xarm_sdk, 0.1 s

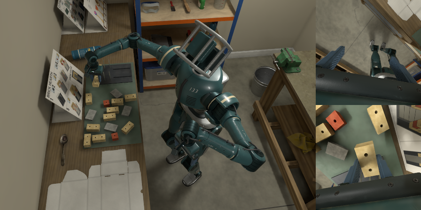R 432 -541 139, 1 -1 -100, 77 -63 1, 38. L 354 297 376, 0 0 -100, 0 -100 0, 110. Base. Camera 777 664 1478, -35 -48 -80, -83 56 2
right.set_servo_cartesian([431.9, -540.7, 139.1, 179.4, 0.0, 50.6])
right.set_gripper_position(296)
left.set_servo_cartesian([353.6, 297.0, 376.5, 180.0, 0.0, 0.0])
left.set_gripper_position(850)
base.move(0.0, 0.0, 0.0)

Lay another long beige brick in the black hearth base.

right.set_servo_cartesian([403.0, -594.9, 148.3, 179.7, 0.2, 56.9])
right.set_gripper_position(218)
left.set_servo_cartesian([353.5, 297.0, 376.5, 180.0, 0.1, 0.0])
base.move(0.0, -0.2, 0.0)
